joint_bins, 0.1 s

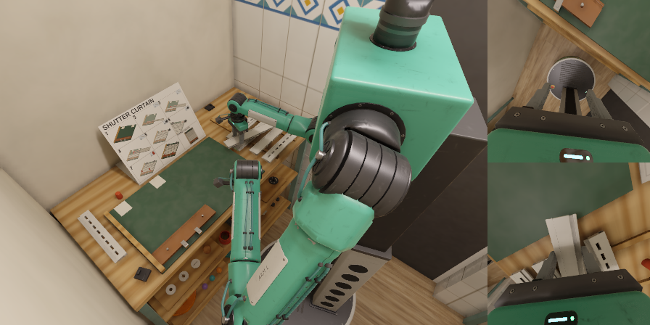R joints 4 6 9 90 6 -95 120, 485 -354 62, 0 1 -100, 78 -63 -1, 49. L joints 18 29 -67 124 28 -102 73, 304 81 167, 0 0 -100, 0 -100 0, 74. Torso joints 945. Base. Camera 160 553 980, 20 -63 -75, -95 -31 0

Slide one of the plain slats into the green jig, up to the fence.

128 128 128 128 128 128 128 91 128 129 128 128 128 128 128 171 128 117 145 139
